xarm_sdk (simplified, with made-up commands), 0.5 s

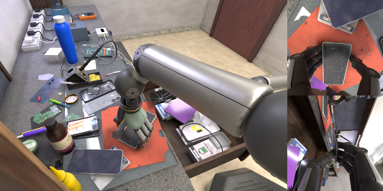R 437 401 59, 25 97 -8, 1 8 100, 0, tips 0 -6 145, 23 11 144, 0 10 143, -23 6 147. L 283 652 20, 0 0 -100, 64 77 0, 73, tips 0 48 145, 23 -42 146, 0 -42 146, -23 -42 147. Camera -27 682 514, 70 -15 -70, -19 -98 2
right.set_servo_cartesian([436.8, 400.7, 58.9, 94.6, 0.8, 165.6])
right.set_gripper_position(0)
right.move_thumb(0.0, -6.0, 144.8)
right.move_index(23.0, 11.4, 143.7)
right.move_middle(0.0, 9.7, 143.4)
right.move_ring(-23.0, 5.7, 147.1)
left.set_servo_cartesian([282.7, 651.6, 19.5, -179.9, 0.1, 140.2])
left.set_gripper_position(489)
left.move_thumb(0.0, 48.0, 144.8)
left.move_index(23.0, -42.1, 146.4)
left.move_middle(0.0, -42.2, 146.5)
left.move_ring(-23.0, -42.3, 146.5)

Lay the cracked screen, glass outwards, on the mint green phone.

right.set_servo_cartesian([420.9, 411.2, 58.6, 93.7, 3.4, 164.5])
right.set_gripper_position(2)
right.move_thumb(0.0, 8.4, 137.6)
right.move_index(23.0, -0.1, 138.1)
right.move_middle(0.0, 4.0, 140.6)
right.move_ring(-23.0, -11.3, 138.2)
left.set_servo_cartesian([311.8, 638.9, 19.3, -180.1, -0.2, 124.7])
left.set_gripper_position(390)
left.move_thumb(0.0, 44.2, 144.9)
left.move_index(23.0, -40.1, 146.4)
left.move_middle(0.0, -40.2, 146.5)
left.move_ring(-23.0, -40.3, 146.6)
